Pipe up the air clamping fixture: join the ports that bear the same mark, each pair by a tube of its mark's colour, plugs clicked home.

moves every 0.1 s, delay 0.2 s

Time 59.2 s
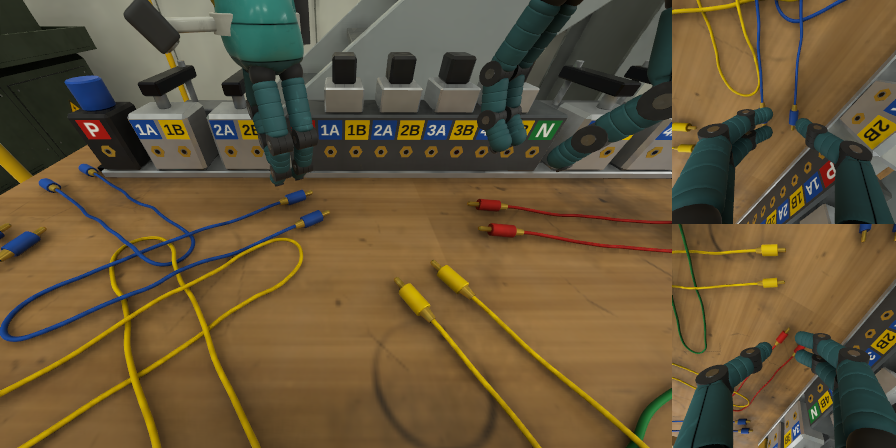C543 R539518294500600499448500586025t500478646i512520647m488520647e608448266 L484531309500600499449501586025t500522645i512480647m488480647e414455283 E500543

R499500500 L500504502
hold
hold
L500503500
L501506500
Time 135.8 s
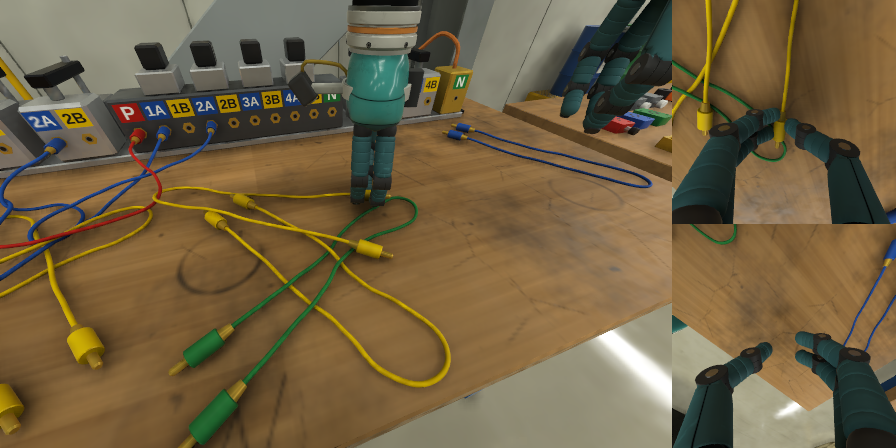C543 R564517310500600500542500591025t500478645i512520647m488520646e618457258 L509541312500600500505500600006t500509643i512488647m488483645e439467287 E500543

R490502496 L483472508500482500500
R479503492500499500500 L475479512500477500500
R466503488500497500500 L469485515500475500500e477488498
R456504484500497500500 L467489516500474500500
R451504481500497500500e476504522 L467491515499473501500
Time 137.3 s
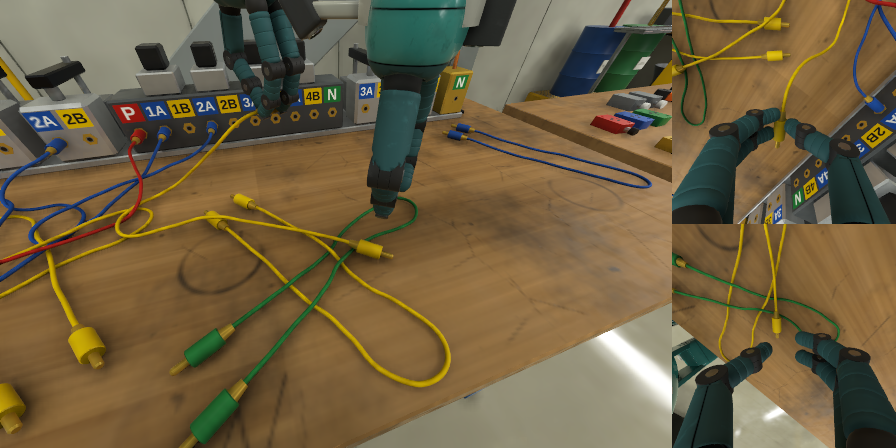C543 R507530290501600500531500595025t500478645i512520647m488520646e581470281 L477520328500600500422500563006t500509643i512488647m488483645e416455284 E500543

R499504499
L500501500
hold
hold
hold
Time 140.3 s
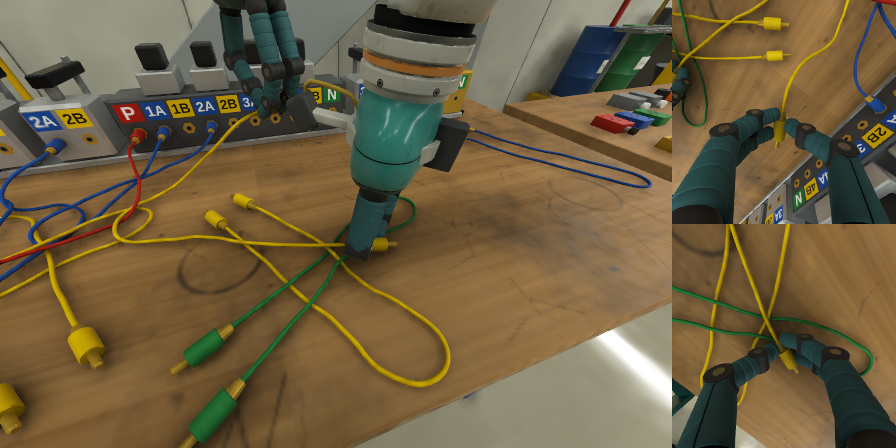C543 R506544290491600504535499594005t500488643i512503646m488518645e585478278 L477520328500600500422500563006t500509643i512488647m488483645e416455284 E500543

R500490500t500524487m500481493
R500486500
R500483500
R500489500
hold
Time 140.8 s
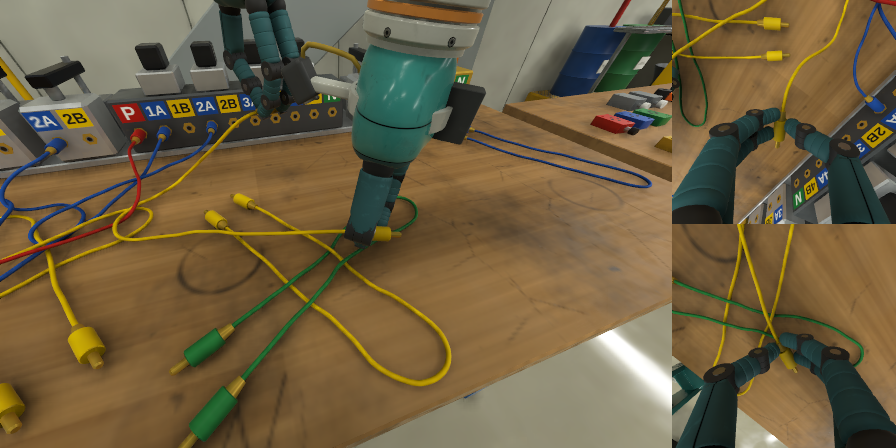C543 R506537290491599504535500594005t500488643i512503646m488517645e586474279 L477520328500600500422500563006t500509643i512488647m488483645e416455284 E500543

hold
hold
R500495500500494499500 L492500493500496500500
R499490500501486499500 L482499485500492500500
R495485499501477498500 L471498476500488500500e465492486
R491482497501471497500 L464498469500485500500
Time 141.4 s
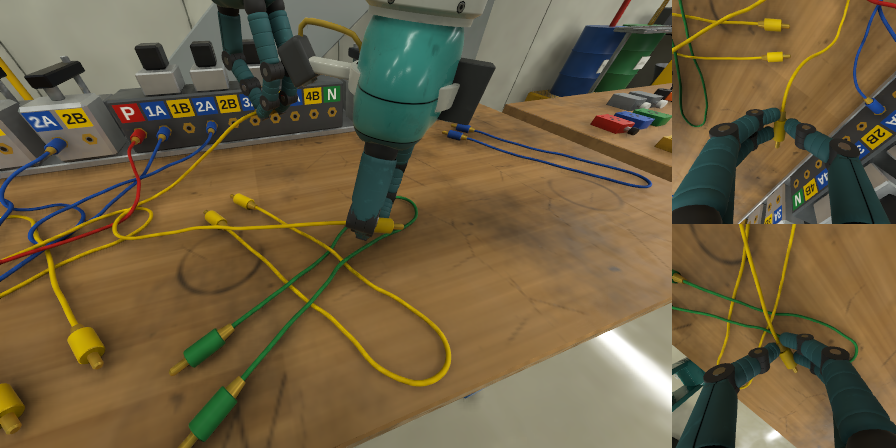C543 R506534290491600503528499596005t500488643i512503646m488517645e585472280 L474520326500600500420500560006t500509643i512488647m488483645e411454282 E500543

R487482496502467497500 L459498466500483500500
R485483495502466497500 L458498465500482500500
R483486495501466497500e479486506 L458498465499482500500
R481487495500466498500e477487506 L459498465499482500500
R480488494500466498500e476490505 L459498465499482500500
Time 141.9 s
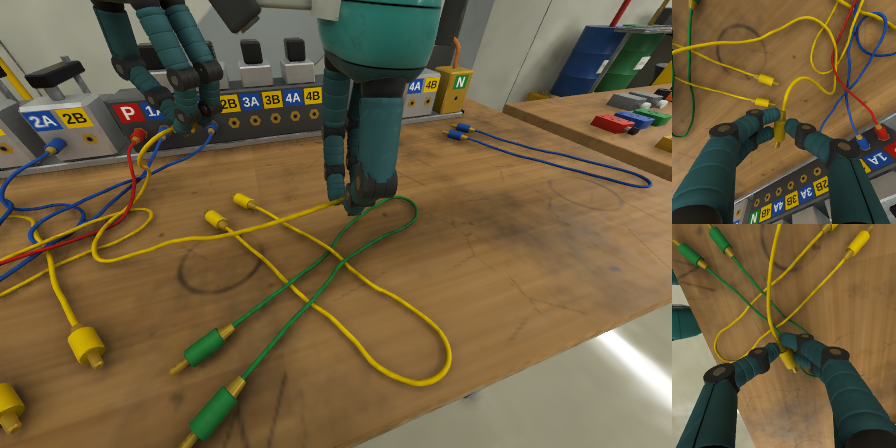C543 R501526288495600502478496597005t500488643i512503646m488517645e579466283 L456518311500600501407500537006t500509643i512488647m488483645e392451272 E500543

R480489493500466498500e476492504 L459499465499482500500
R481489495500468498500 L461497467499483500500
R483491495500471498500 L465498470499485501500
R488493496500478499500 L474499477499489501500
R492495497500485499500 L483499485500493500500
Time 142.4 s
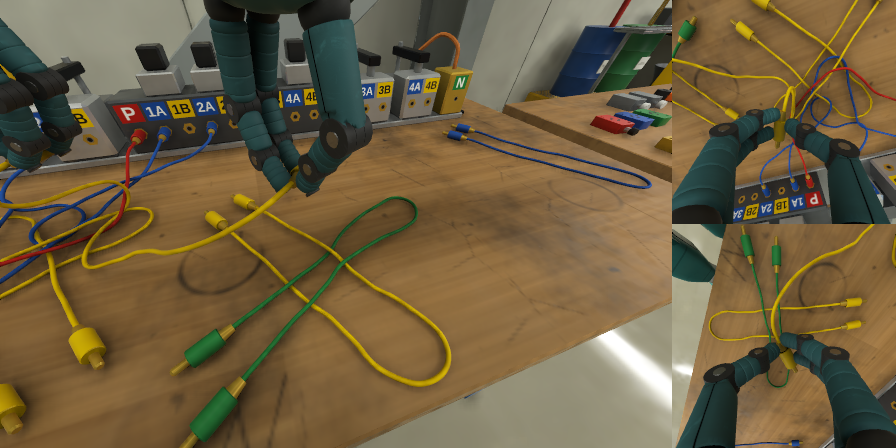C543 R490519285498600500424499565005t500488643i512503646m488517645e566461285 L433518292501600501400501503006t500509643i512488647m488483645e372446250 E500543

L492500493
R499500500500498500500 L498500499499499500500
hold
hold
L500500500 B501500501
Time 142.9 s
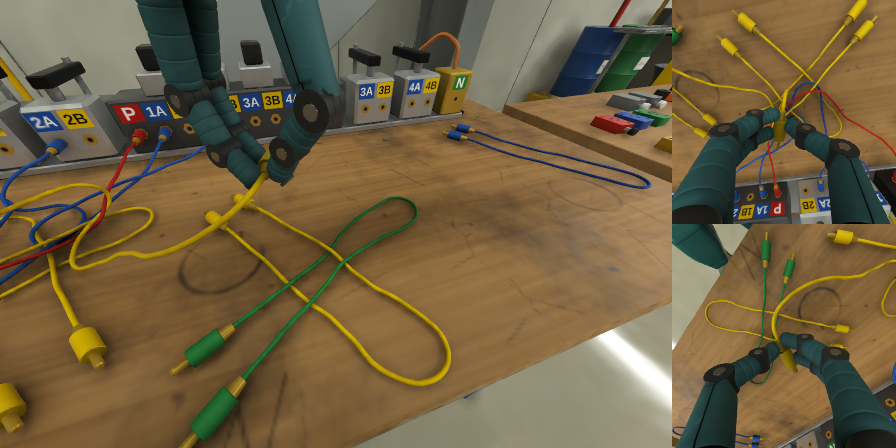C543 R486517284500600500410500544005t500488643i512503646m488517645e561459286 L425517285500600500400500491006t500509643i512488647m488483645e366444240 E500543

B509501510
B522504525
B537507542
B548509554
B554510561
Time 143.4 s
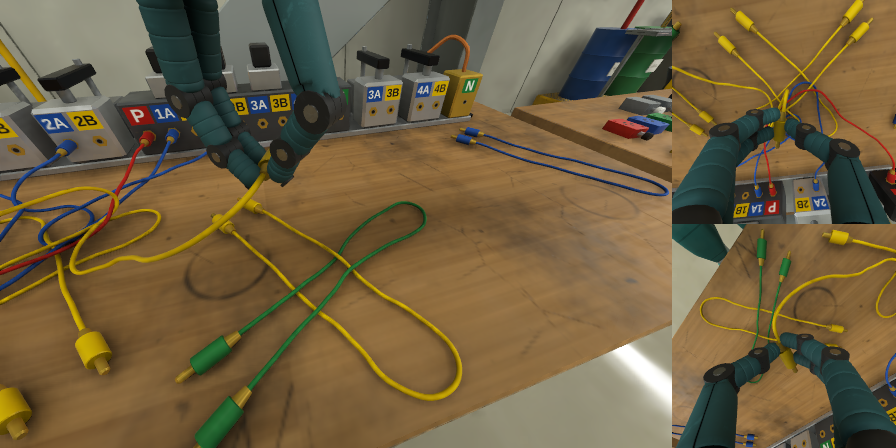C543 R486517284500600501410499544005t500488643i512503646m488517645e560459287 L425517285500600500400500491006t500509643i512488647m488483645e366444241 E500543

B554511562
B549510557
B540508547
B527505531
B511502514
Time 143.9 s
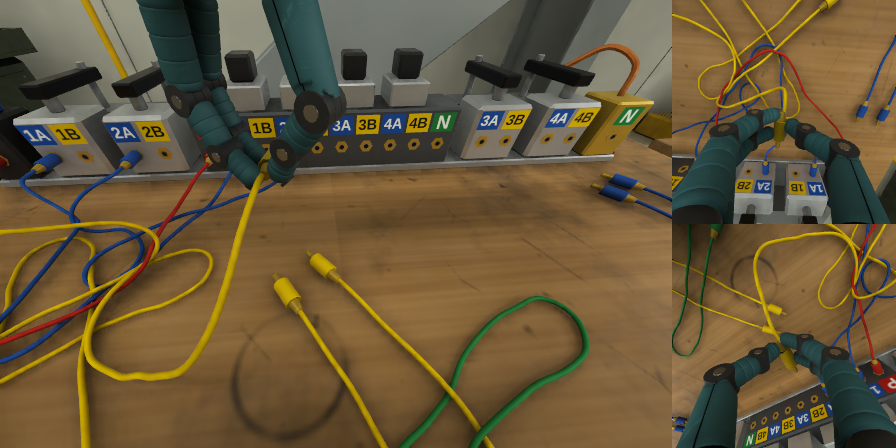C544 R486517284500600500410500545005t500488643i512503646m488517645e561459285 L425517285500600500400500491006t500509643i512488647m488483645e366443240 E500543

hold
hold
hold
hold
hold
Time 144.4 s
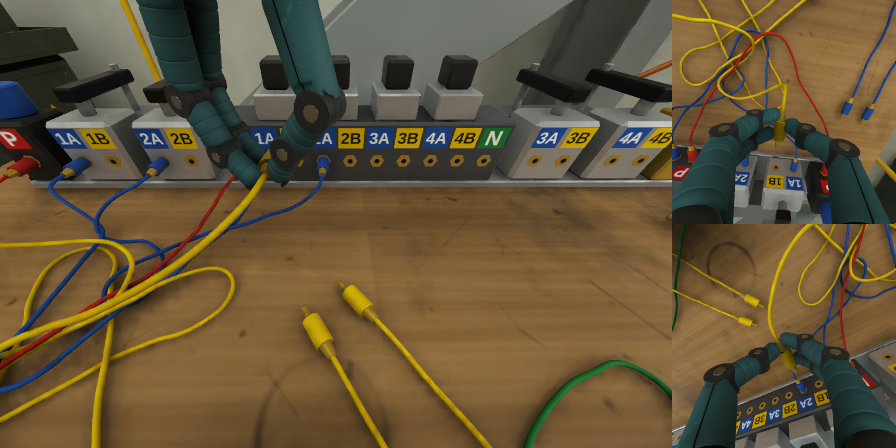C543 R486517284500600500410500545005t500488643i512503646m488517645e561459286 L425517285500600500400500491006t500509643i512488647m488483645e366444241 E500543

hold
hold
hold
hold
R499507508500499500500 L499507508
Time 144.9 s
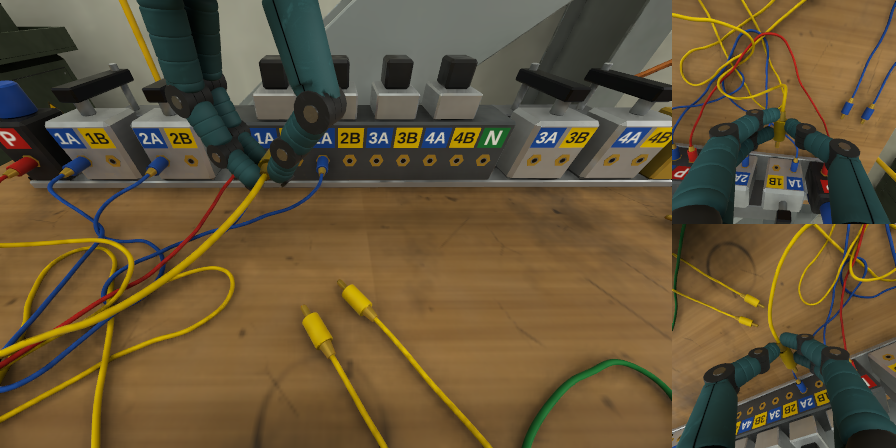C543 R486517284500600500410500545005t500488643i512503646m488517645e561459286 L425517285500600500400500491006t500509643i512488647m488483645e366444240 E500543

R499515516500498500500 L498514516
R498524525500497500500 L497523527
R497529533500497500500 L496528535
R498529537500497500500 L496528538
R498524536 L497524537
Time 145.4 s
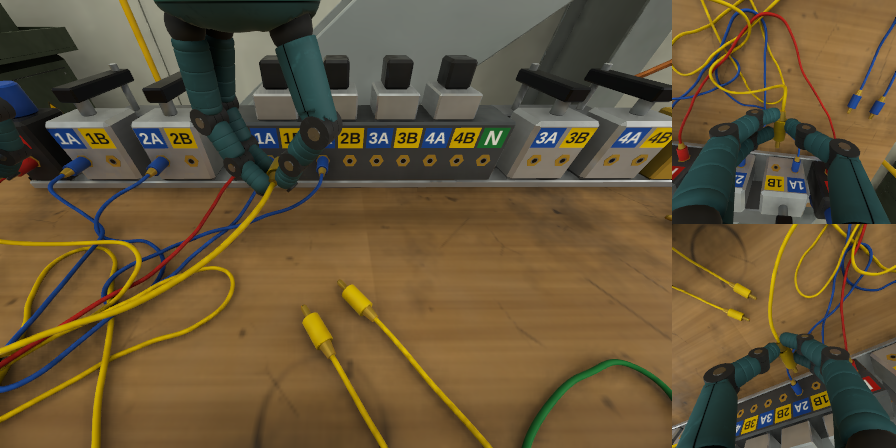C543 R486523291500600500409500542005t500488643i512503646m488517645e560463286 L424523292500600500400500491006t500509643i512488647m488483645e368447245 E500543

R499516529500499501500 L499516530
R500509519 L500509520
R500504510 L500503510
hold
R500500499501500500500
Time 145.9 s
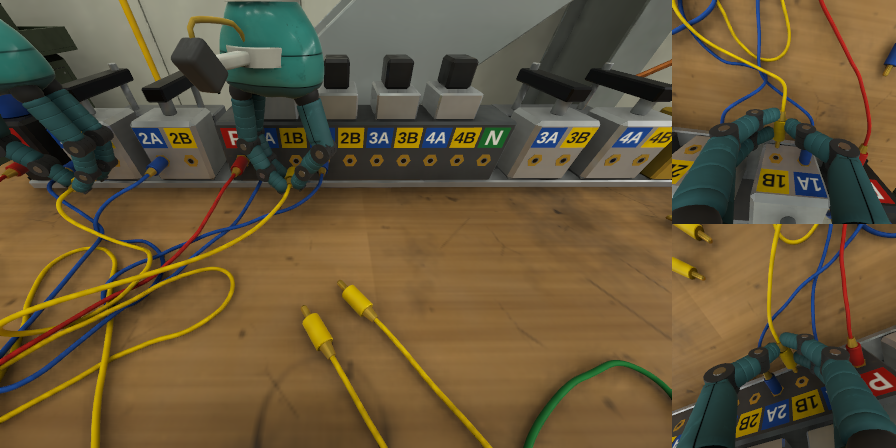C543 R486534307500600499408500539005t500488643i512503646m488517645e556469285 L423534309500600499400500491006t500509643i512488647m488483645e374455256 E500543

L499500499501500500500
R500500500
L500500500
L501500501
R500499502501500500500 L501500503499500500500
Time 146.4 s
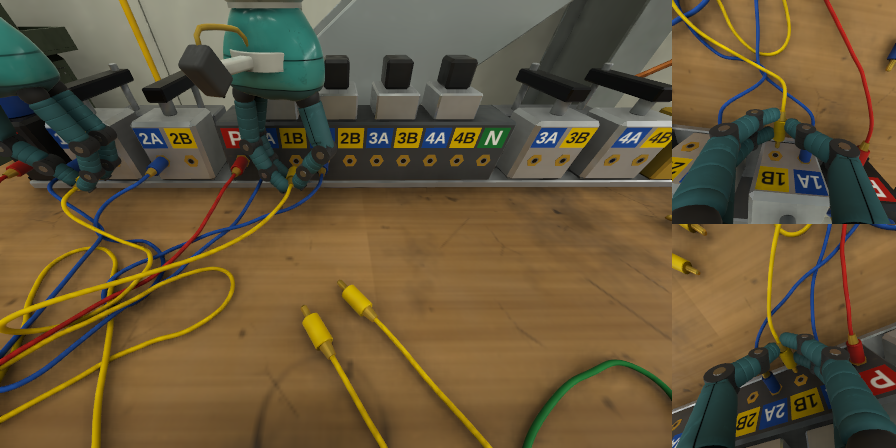C543 R486535308500600500408500539005t500488643i512503646m488517645e556469285 L423534309500600500400500491006t500509643i512488647m488483645e374456256 E500543

R500499504502500500500 L500500505498500500500
R499499504502500500500 L500500506
R499500505502500500500 L500500506499500500500
R499500505 L500500505
R500500505501500500500 L500500505
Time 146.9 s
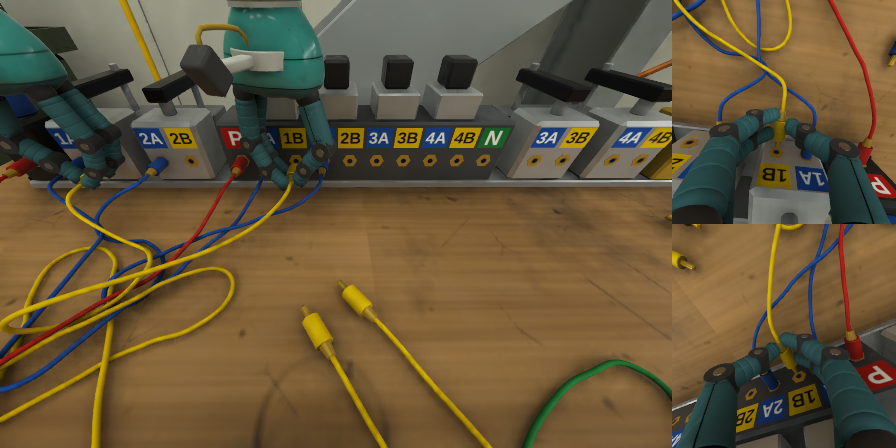C543 R485535309500600502408499539005t500488643i512503646m488517645e556469285 L423534311500600498400500491006t500509643i512488647m488483645e375456257 E500543

R500500505 L500500506
R500500506 L500500506e504498505
R500500506 L500499506
R500499507 L500499508500500500500
R500499509 L500500509
